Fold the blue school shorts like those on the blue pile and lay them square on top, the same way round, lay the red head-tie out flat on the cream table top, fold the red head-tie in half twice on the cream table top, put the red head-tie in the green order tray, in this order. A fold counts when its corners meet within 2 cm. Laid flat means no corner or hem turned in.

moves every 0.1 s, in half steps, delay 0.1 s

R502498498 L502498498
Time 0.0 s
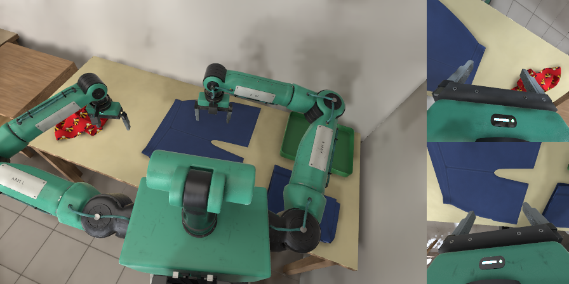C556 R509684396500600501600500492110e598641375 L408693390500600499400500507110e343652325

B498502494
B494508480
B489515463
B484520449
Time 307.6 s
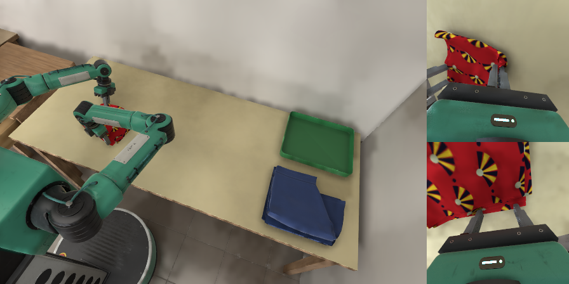C556 R372750413499600501582502443071e458681380 L364748465487593465531537587003e295688430

R502506495500496500500
hold
hold
hold
R501494497500498500504
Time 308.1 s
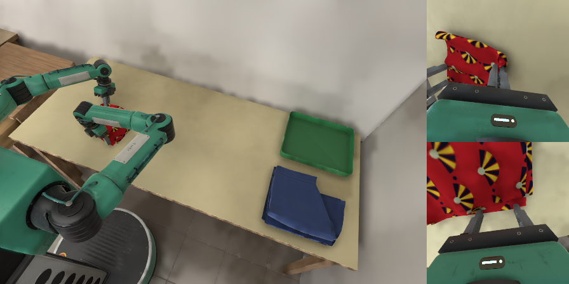C556 R372750412499600501584501446071e458681380 L364748465487593465531537587003e295688430

R501488497498498501500
R500480496498496501500
R500474496498490501500
R504472498500482500500
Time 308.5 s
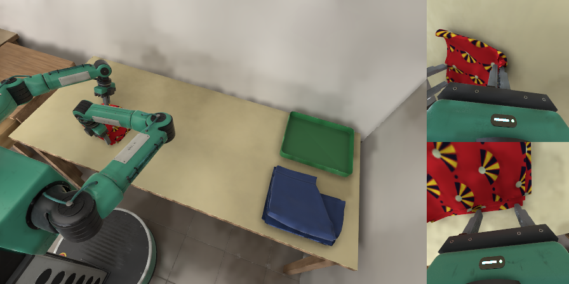C556 R372748412499600500585501447075e458680380 L364748465487593465531538587003e295688430

R511476499500476500500
R514482498500474500500
R515486500500476500500
R513490499500482500500
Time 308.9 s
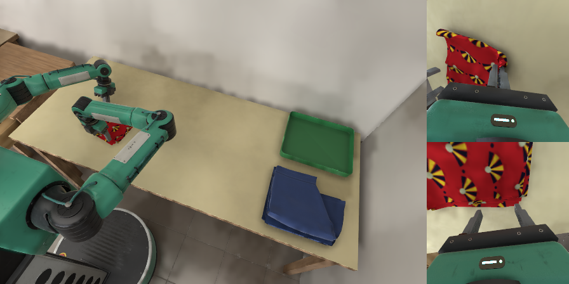C556 R374743412499600500593501462075e460676380 L364748465487593465531537587003e295688430

R508494498500488500500
R504496498
hold
hold
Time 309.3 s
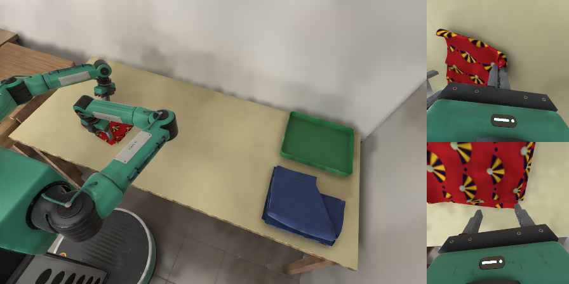C556 R376742412499600500596501471075e461675380 L364748465487593465531537587003e295688430

hold
R512496497499500498460
R522494494499502498460
R534494493498504496460
R542494492500504496473
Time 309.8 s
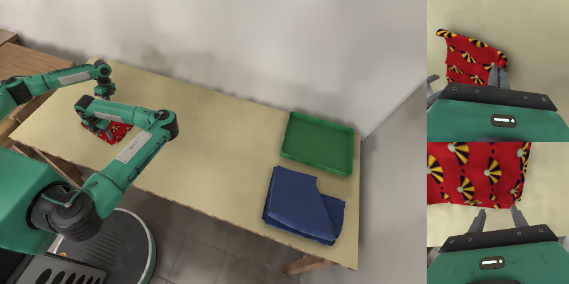C556 R378742412500600499596500471047e463674379 L364748465487593465531537587003e295688430

R544496491499504494500
R544498491497506495500
R545500493497506495500
R545504493499506494500
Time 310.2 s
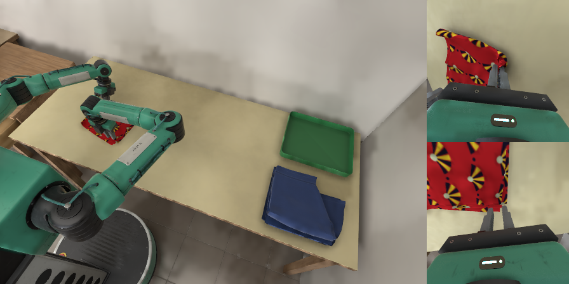C556 R387741410504600498594496467020e469673376 L364748465487593465531537587003e295688430

R539514493499508494500
R530522493497508495500
R517528494
R507530497
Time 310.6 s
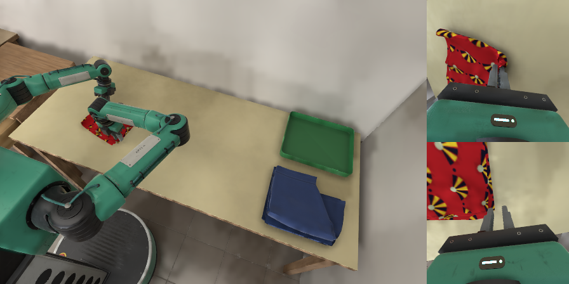C556 R395744409508600497592491462020e473673373 L364748465487593465531537587003e295688430

R501526497
R499518498
R499508498
R501502497
